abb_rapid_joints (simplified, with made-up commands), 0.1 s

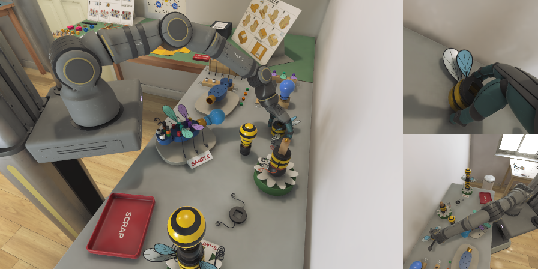R joints -22 78 -28 55 -13 36 89, 656 -4 17, 7 5 -100, 51 -86 0, 68, tips 13 0 105, 20 78 105, 5 85 105. Torso joints 576. Base. Camera 284 -567 594, 11 71 -70, 99 -16 -2
MoveAbsJ [-21.6,78.0,-27.6,54.6,-13.3,36.4,89.3], v10, fine, tool0;
g_MoveTo 68.3;
Set_thumb [12.9,0.2,104.6];
Set_index [20.2,77.7,105.4];
Set_middle [5.0,84.6,105.1];
Set_torso [576.4];
Set_base [0.0,0.0,0.0];

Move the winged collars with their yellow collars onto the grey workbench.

MoveAbsJ [-22.2,72.0,-27.5,58.8,-13.4,37.5,87.0], v300, fine, tool0;
g_MoveTo 65.8;
Set_thumb [13.0,-0.5,104.6];
Set_index [20.1,77.9,105.3];
Set_middle [5.0,78.6,105.0];
Set_base [-0.1,0.0,0.0];
